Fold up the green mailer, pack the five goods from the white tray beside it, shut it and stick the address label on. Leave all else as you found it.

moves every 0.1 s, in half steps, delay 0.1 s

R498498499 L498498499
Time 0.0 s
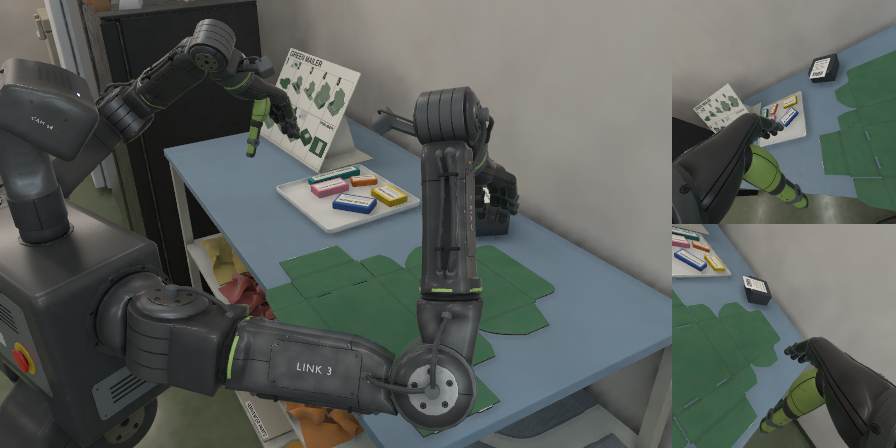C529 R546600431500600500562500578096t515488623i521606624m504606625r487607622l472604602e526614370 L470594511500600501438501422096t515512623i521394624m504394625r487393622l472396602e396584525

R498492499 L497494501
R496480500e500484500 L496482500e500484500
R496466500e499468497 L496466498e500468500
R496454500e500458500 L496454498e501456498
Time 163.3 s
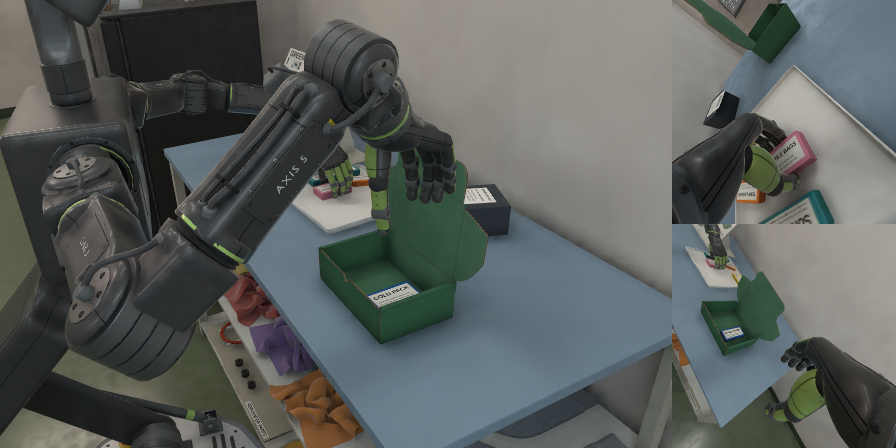C529 R520575403507600502554495584068t515505625i521588625m504588625r488588622l472590609e455576353 L494659598513599507453500588046t515484624i521423626m504423625r487424622l473426610e409595602

L500434500t501480496i500514497m500506499r501504499l500502500
L498448499i500514498
L498474499m500506499
hold
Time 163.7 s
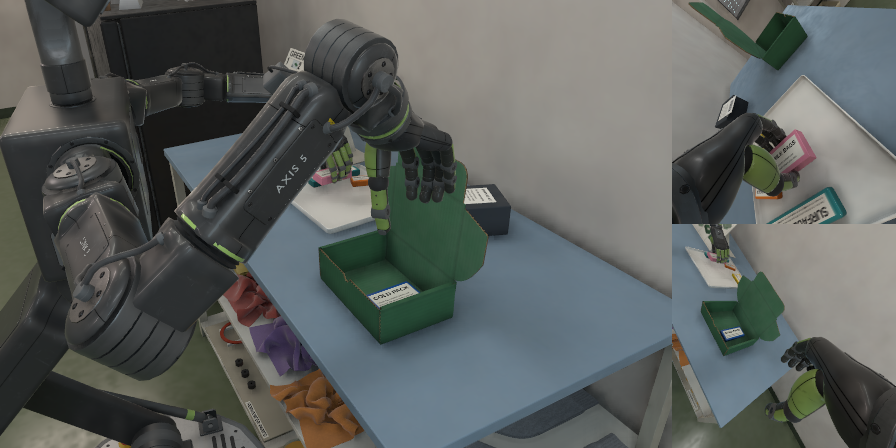C529 R520575403507600502554495584068t515505625i521588625m504588625r488588622l472590609e455576353 L494649598514599508453500588044t516483624i521424625m504424625r488424621l473427610e407592603

hold
L499488456
L500476412e490486505
L498472392e494480505
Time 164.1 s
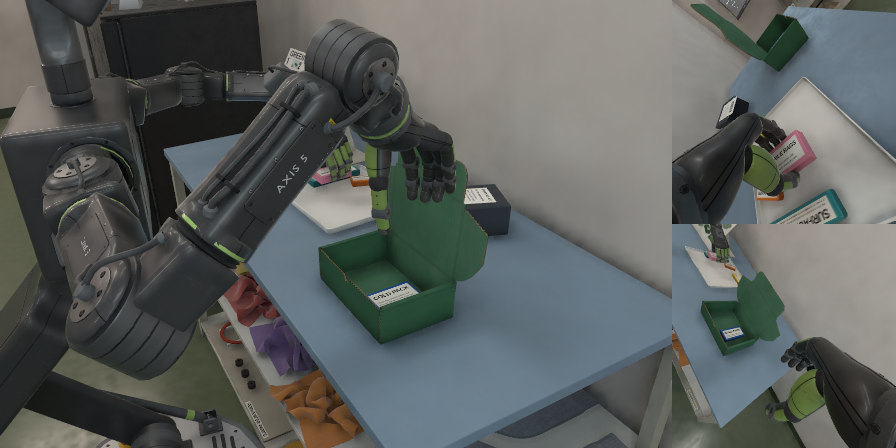C529 R520575403507600502554495584068t515505625i521588625m504588625r488588622l472590609e455576353 L494648595513599507453500588044t516483624i521424626m504424625r488425621l473427610e407591603

L498472392
L499472395
L499472395
L497474394
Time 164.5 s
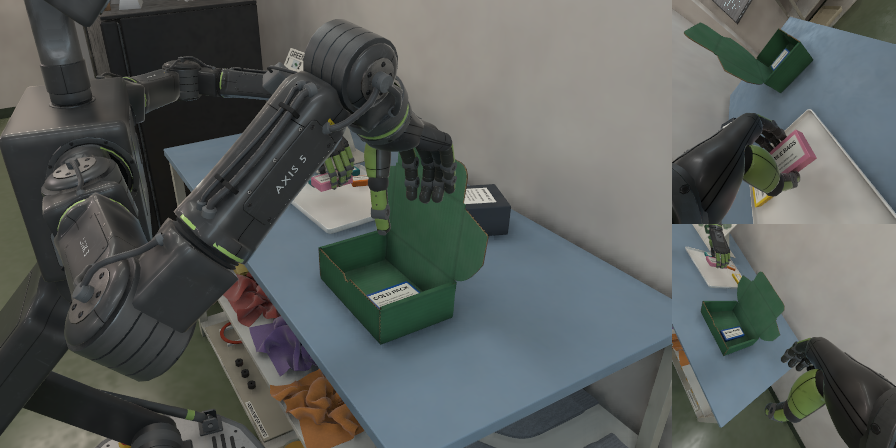C529 R520575403507600502554495584068t515505625i521588625m504588625r488588622l472590609e455576353 L495641569513599508453499588044t516483624i521424626m504424625r488425621l473427610e408588603

L497472394498502499500
L499472395e537484489
L499474395
L503478396
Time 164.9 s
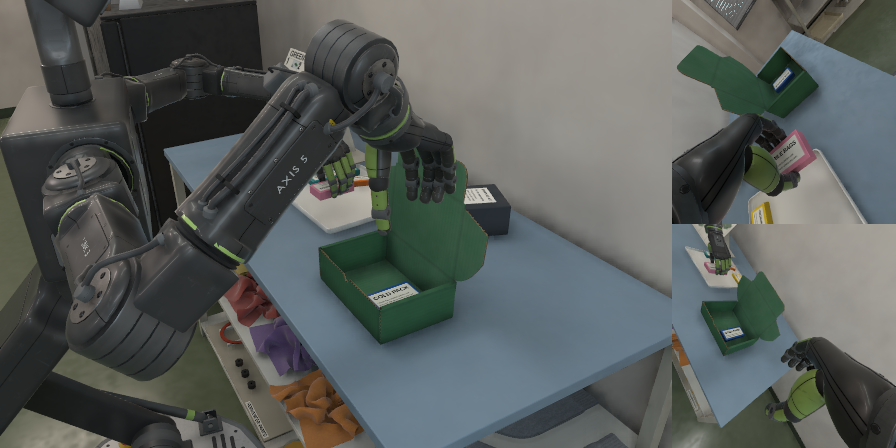C529 R520575403507600502554495584068t515505625i521588625m504588625r488588622l472590609e456576353 L495636546513599508453499588044t516483624i521424626m504424625r488425621l473427610e416585601

L511482397
L525492399
L536500400
L541504404e579498441
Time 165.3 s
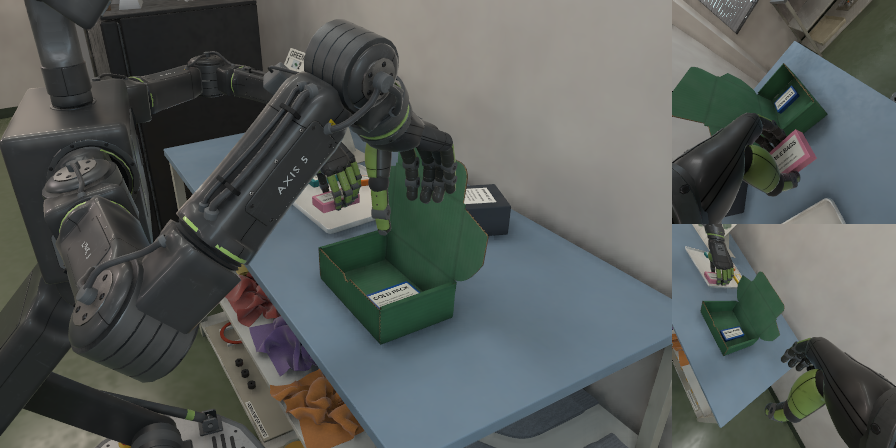C529 R520575403507600502554495584068t515505625i521588625m504588625r488588622l472590609e456576353 L499634524513599508453499588044t516483624i521424626m504424625r488425621l473427610e431585592

L543506404498502499500e577496434
L544506405
L543508409
L533502427
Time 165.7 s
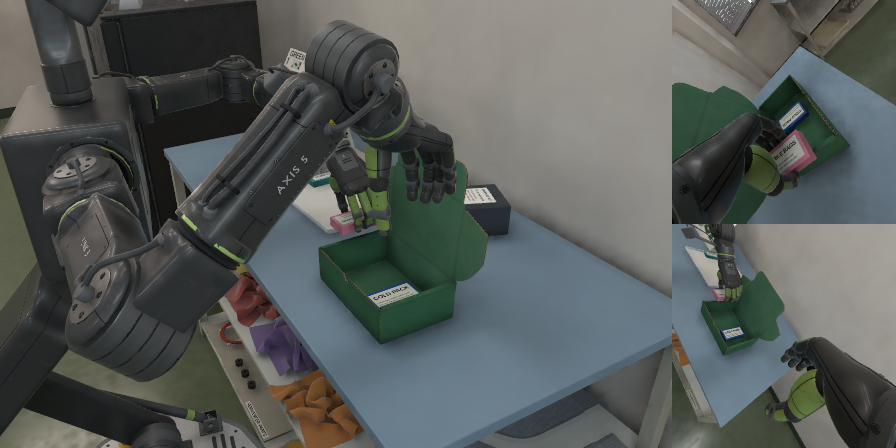C529 R520576403507600502554495584068t515505625i521588625m504588625r488588622l472590609e455576353 L508636506513599507454499589044t516483624i521424626m504424625r488425621l473427610e443584581

L522502448
L512500474
hold
hold
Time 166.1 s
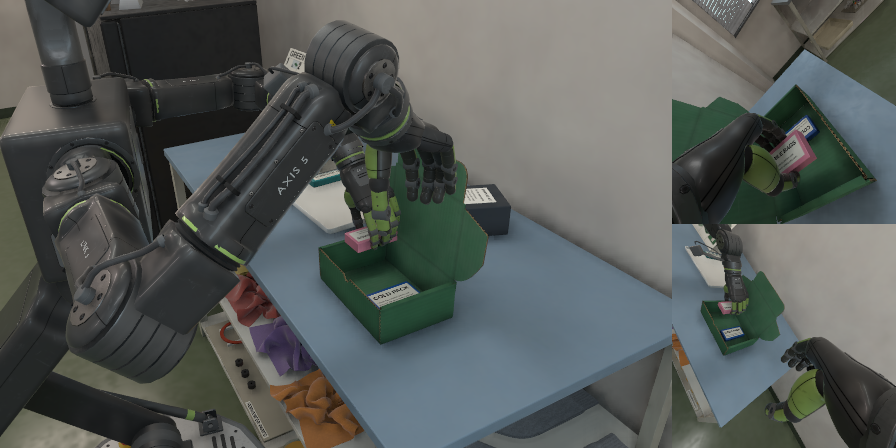C529 R520575403507600502554495584068t515505625i521588625m504588625r488588622l472590609e455576353 L514637494513599507454500589044t516483624i521424626m504424625r488425621l473427610e451585571

L497496503501500498500
hold
L497498501
L497506501
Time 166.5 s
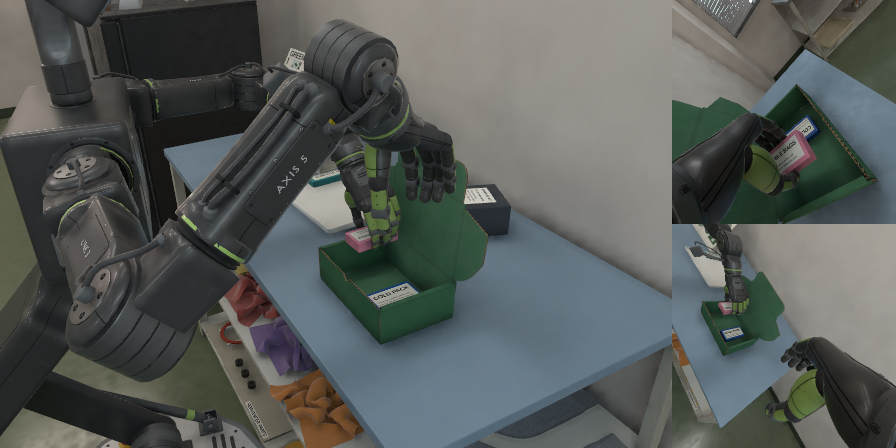C529 R520575403507600502554495584068t515505625i521588625m504588625r488588622l472590609e455576353 L515636494514599507454500589044t516483624i521424626m504424625r488425621l473427610e451585571

L497544501
L497580503e500538494
L497584503
L497562501
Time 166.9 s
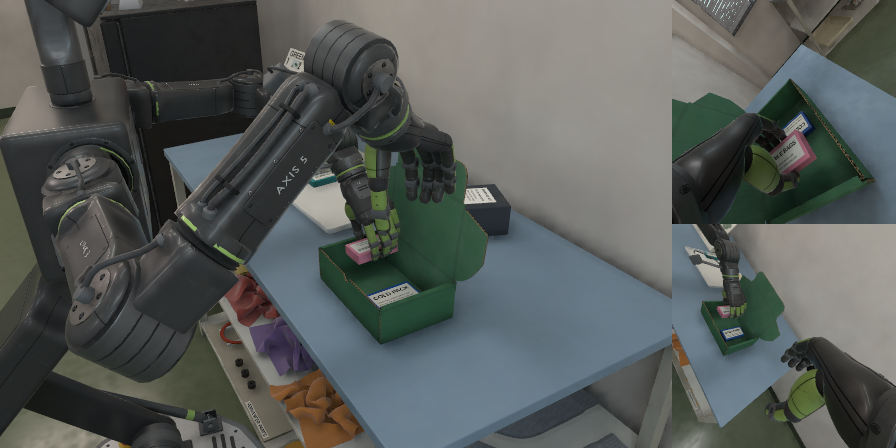C529 R520575403507600502554495584068t515505625i521588625m504588625r488588622l472590609e455576353 L514646494513599508454500589044t516483624i521424626m504424625r488425621l473427610e451590571

L496546499
L497536501
L497526501
L497518501t501485497i499510498m500504499r500502500
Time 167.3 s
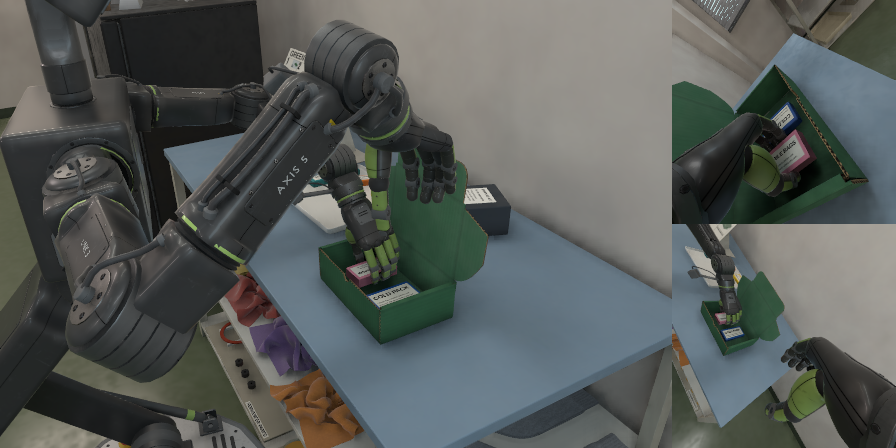C529 R520575403507600502554495584068t515505625i521588625m504588625r488588622l472590609e455576353 L514658494514599507454500589044t516483624i521424626m504424625r488425621l473427610e451597569

L497508501t500495500i500503500m500501500r500501500
Lt500501500i500499500m500499500r500499500l500499500
Lt500503500i500497500m500497500r500496500l500496500
Lt500504500i500495500m500495500r500494500l500494500
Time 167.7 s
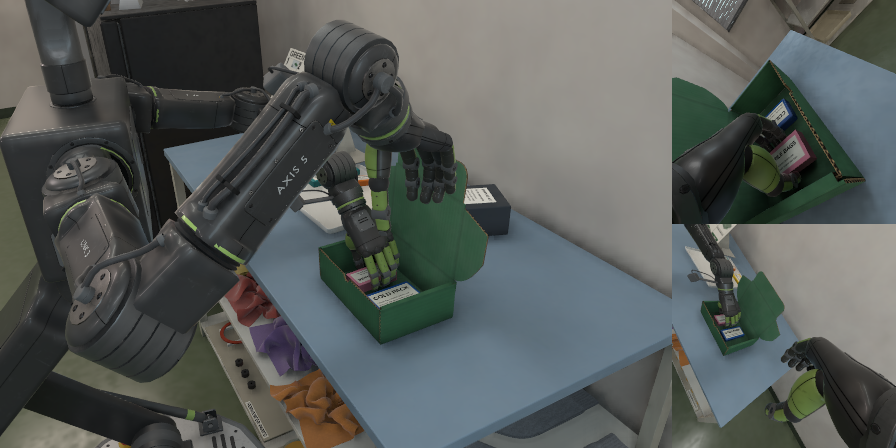C529 R520575403507600502554495584068t515505625i521588625m504588625r488588622l472590609e455576353 L514660494514599507454500589047t516486624i521423626m504423625r488424622l473427610e451598569

Lt499506500i500492500m500493500r500492500l500488500
Lt499504500i500495500m500495500
Lr500497500
hold
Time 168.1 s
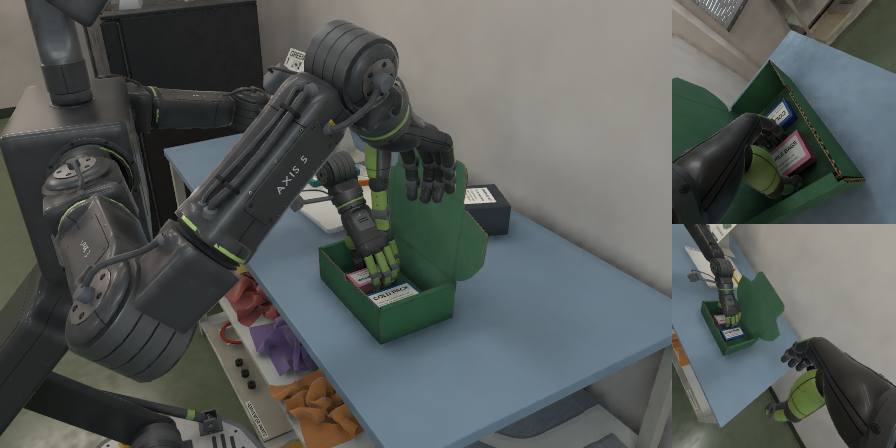C529 R520575403507600502554495584068t515505625i521588625m504588625r488588622l472590609e455576353 L514660494514599507454500589059t515491624i521416626m504417625r488416622l473414610e451598569

Ll500499500
L498492499
L498454499t500499500
L497414501t500503500i500496500m500496500r500496500l500498500e506450508
L491394508500498500500
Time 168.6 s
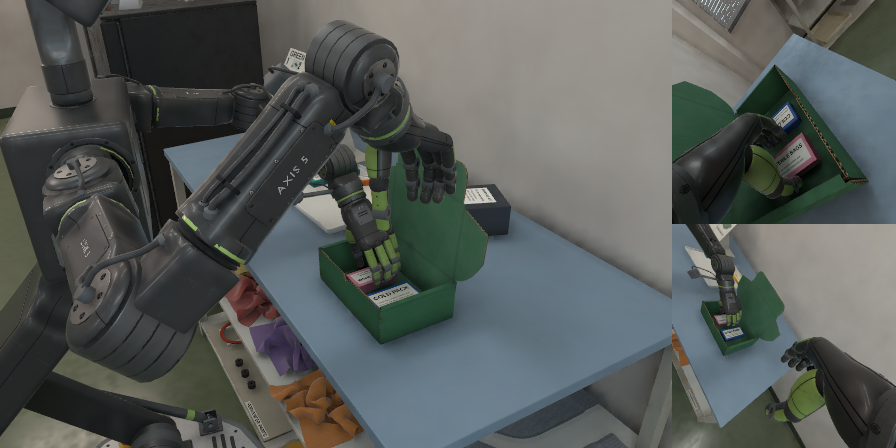C529 R520575403507600502554495584068t515505625i521588625m504588625r488588622l472590609e455576353 L514654494514599507454500589059t515491624i521416626m504416625r488416622l473413610e451596570

L480398517502494501500i500497500l500497499
L456422534502488501500
L434446551502482501500
L421462559502478501500
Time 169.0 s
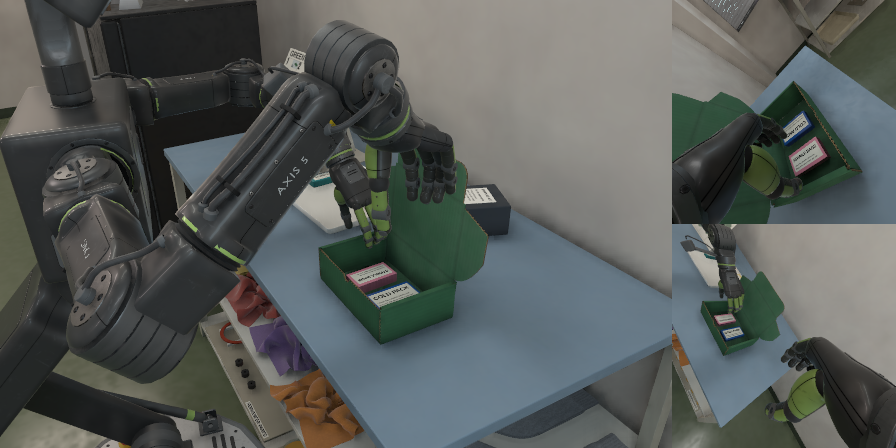C529 R520575403507600502554495584068t515505625i521588625m504588625r488588622l472590609e455576353 L508635499513599509448499585066t515494624i521412626m504413625r488412622l473413610e448584576

L420468563502476501500l499497499e442472559
L432476569504472501500e438472556
L450482572504466499500
L475490572504464499500
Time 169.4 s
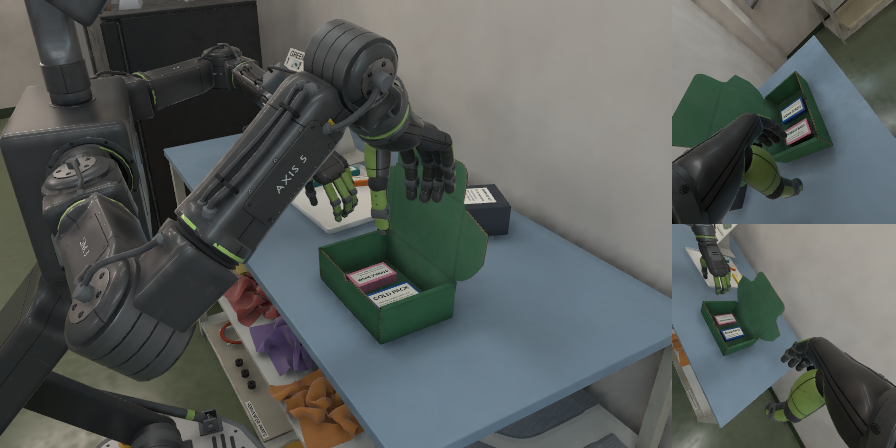C529 R520575403507600502554495584068t515505625i521588625m504588625r488588622l472590609e455576353 L492629515512598514430498571066t515494624i521412626m504413625r488412622l473413610e432578592

L499492571504464501500
L513498571504464501500
L520500571504464499500
L520500571504462499500
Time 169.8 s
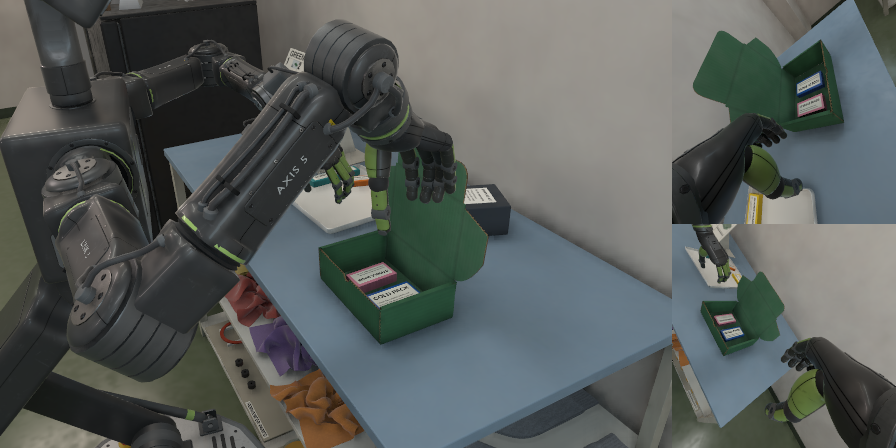C529 R520575403507600502554495584068t515505625i521588625m504588625r488588622l472590609e455576353 L493628528508598519415497552066t515494624i521412626m504413625r488412622l473413610e426577595

L520500571504462499500
L520498571506464500500
L520498569506464500500e495492503
L520498569505464497500e492492504
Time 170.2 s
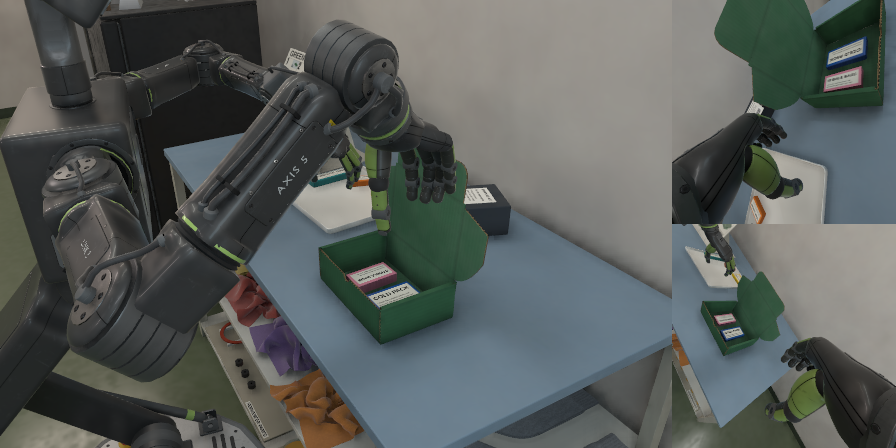C529 R520575403507600502554495584068t515505625i521588625m504588625r488588622l472590609e455576353 L497628543502597523404496527066t515494624i521412626m504413625r488412622l473413610e423578597

L522502570505464497500e497500501
L527508569504462499500e505502497
L537514568504462499500
L549524566504464499500
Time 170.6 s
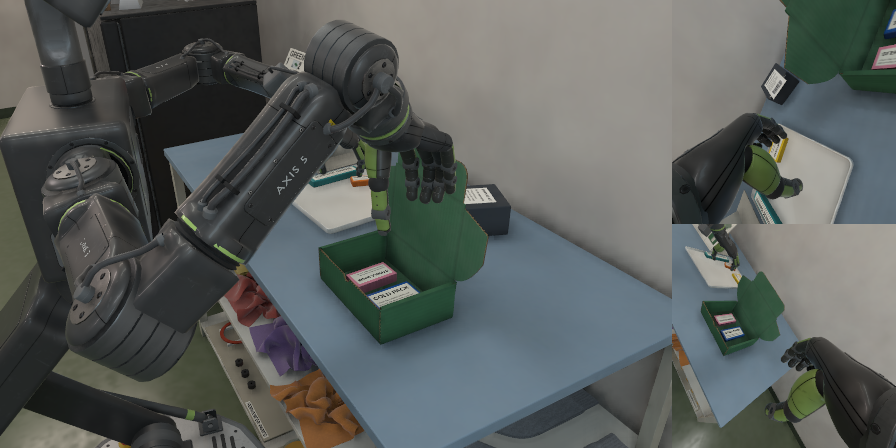C529 R520575403507600502554495584068t515505625i521588625m504588625r488588622l472590609e455576353 L504630560495596526400496495066t515494624i521412626m504413625r488412622l473413610e424577597

L557532564505464497500
L562540563505464497500
L564540562505464497500
L564540562505464497500e552518460
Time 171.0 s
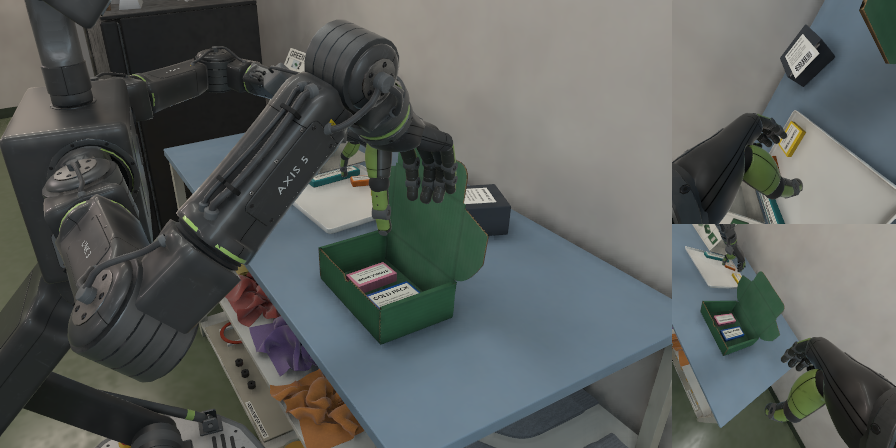C529 R520575403507600502554495584068t515505625i521588625m504588625r488588622l472590609e455576353 L517638574489596527405497469066t515494624i521412626m504413625r488412622l473413610e432582591

L561540559505464497500
L551532550505470497500
L537522535503480497500
L519510519503490499500
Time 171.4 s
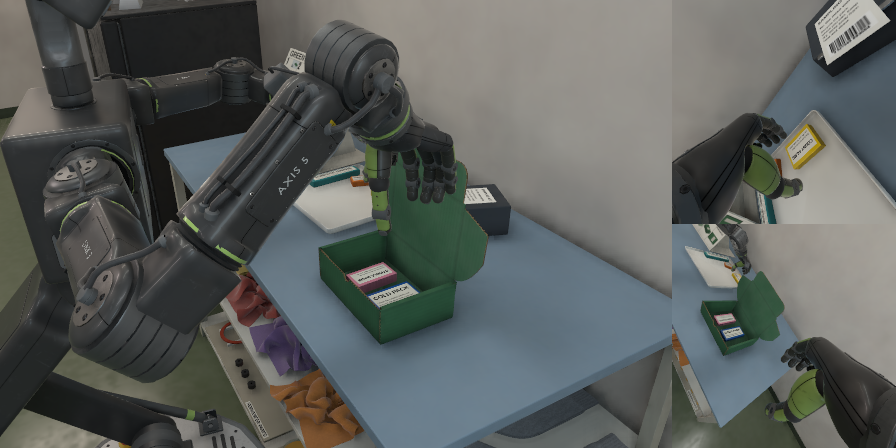C529 R520575403507600502554495584068t515505625i521588625m504588625r488588622l472590609e455576353 L528645585483595526414499448066t515494624i521412626m504413625r488412622l473413610e442586582

hold
L497498501501500498500
hold
hold
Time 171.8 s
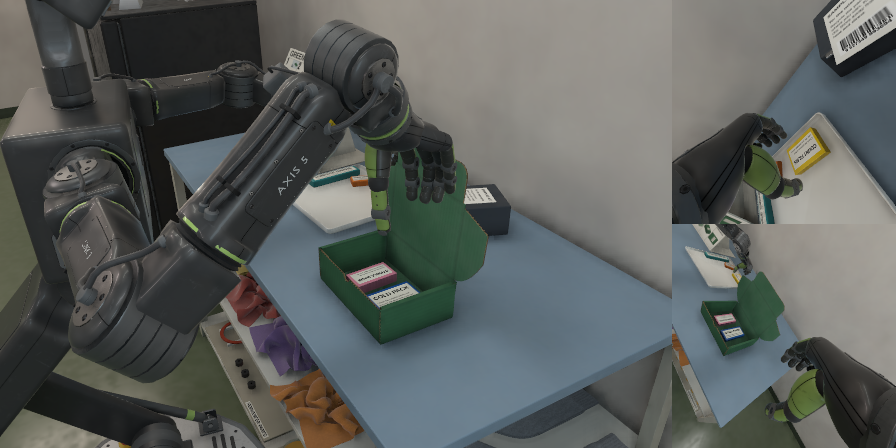C529 R520575403507600502554495584068t515505625i521588625m504588625r488588622l472590609e455576353 L529646586483595526415500447066t515494624i521412626m504413625r488412622l473413610e443586582

L467524492496500507500t500506500i500494500m500494500r500494500l499493498
L441546488492500512500t500517499i500486500m500482500r500482500l500487495
L452536493t500517498i500486499m500483500l499484493
L482510498497500503500t500512499m500488500l499488494
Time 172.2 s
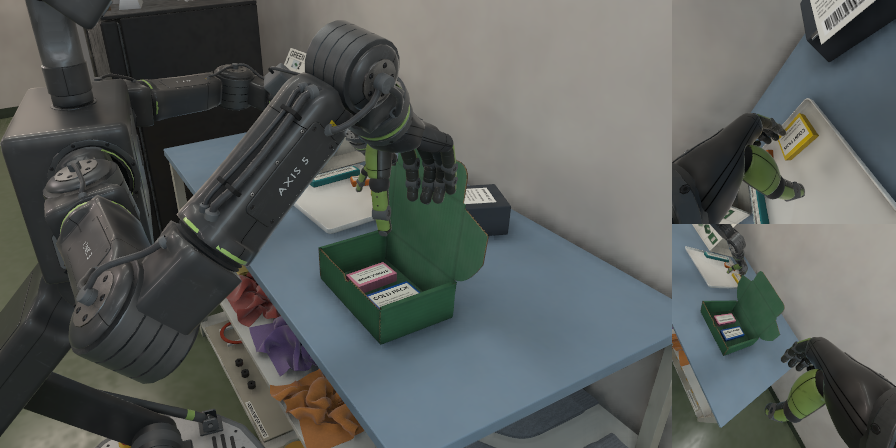C529 R520575403507600502554495584068t515505625i521588625m504588625r488588622l472590609e455576353 L521652584478595523415494447088t515505624i521402626m504401625r488400622l473404607e440588584

Li500495498r500496500
hold
hold
hold
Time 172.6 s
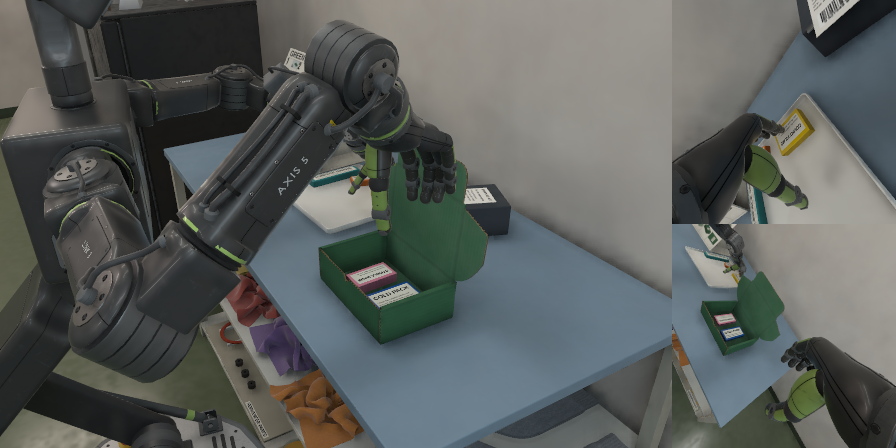C529 R520575403507600502554495584068t515505625i521588625m504588625r488588622l472590609e455576353 L521652583477595522415492447096t515512623i521399626m504394625r488393622l472397603e439589585

L497498501
L497502501
L497508501
L498510499
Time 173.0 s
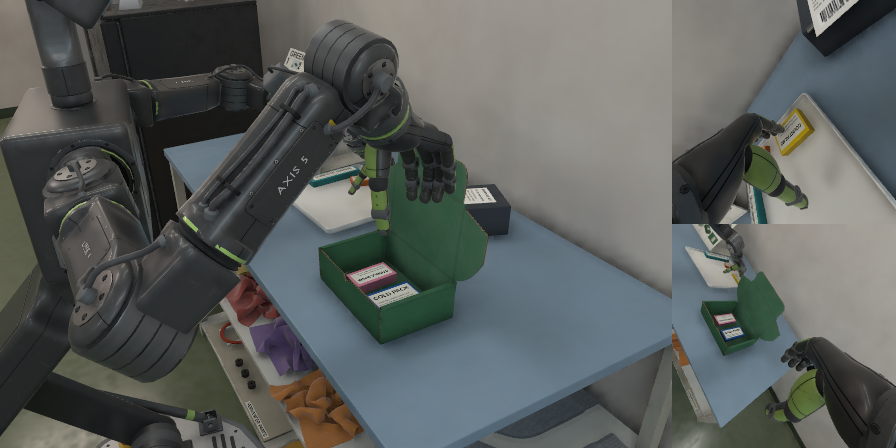C529 R520575403507600502554495584068t515505625i521588625m504588625r488588622l472590609e455576353 L521653584478595522415492447096t515512623i521398626m504394625r488393622l472397603e439589585

L498510499
L497510501e506498495
L497510503
L497498501
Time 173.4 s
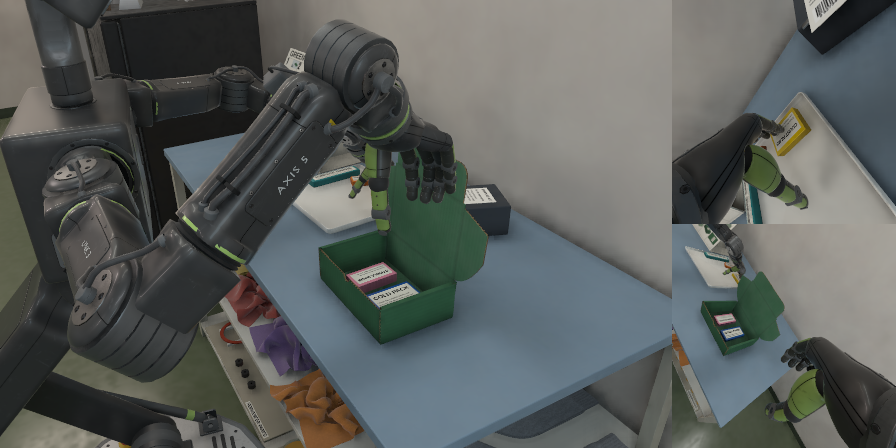C529 R520575403507600502554495584068t515505625i521588625m504588625r488588622l472590609e455576353 L521655583478595523415493447096t515512623i521398625m504394625r488393622l472397603e440589584

Li501495498
Li501494498
hold
Li501494498
